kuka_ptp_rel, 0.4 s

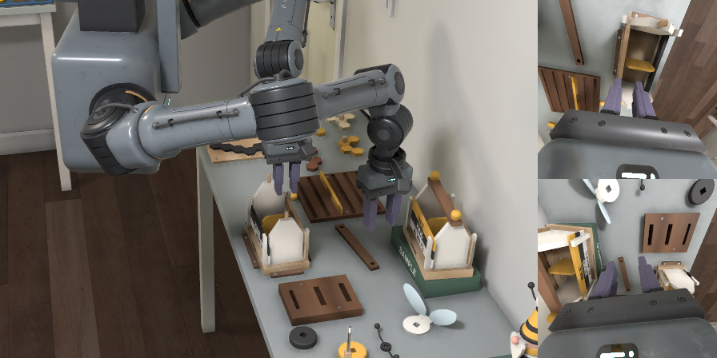R joints 117 27 -118 95 -73 23 41, 521 -167 172, 0 0 -100, -91 -41 0, 38. L joints 116 8 -107 119 -66 16 -54, 339 -11 144, 0 -1 -100, -96 -26 0, 22. Torso joints 524. Base. Camera 309 -1598 1165, 0 85 -53, 100 2 2

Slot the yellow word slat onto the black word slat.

L: PTP_REL {A1 0.56, A2 12.78, A3 -7.05, A4 -2.54, A5 -0.34, A6 -0.30, A7 -16.80}
